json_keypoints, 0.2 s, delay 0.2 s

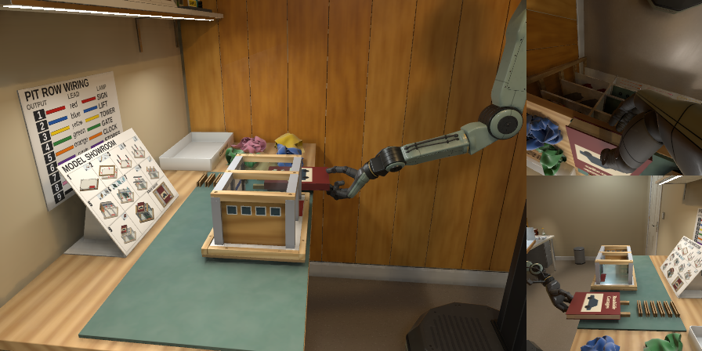R 636 -57 39, 94 -35 0, 0 0 -100, 46, tips 20 24 149, 31 89 150, 8 89 150, -13 48 80. Base. Camera 586 1320 581, 21 -91 -36, -98 -21 -3
{"arm": {"points": [524.0, -14.9, 39.0, 636.2, -57.3, 72.1, 636.4, -57.1, 6.5], "thumb": [19.6, 23.8, 148.6], "index": [30.6, 88.5, 150.0], "middle": [8.3, 88.5, 150.1], "ring": [-13.4, 48.3, 79.7]}, "base": [0.0, 0.0, 0.000]}

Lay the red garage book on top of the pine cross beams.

{"arm": {"points": [540.4, -24.0, 38.5, 653.0, -65.3, 71.8, 653.2, -65.2, 5.9], "thumb": [19.0, 23.1, 148.4], "index": [30.4, 88.9, 149.7], "ring": [-13.4, 48.3, 79.8]}, "base": [-0.1, 0.0, 0.000]}
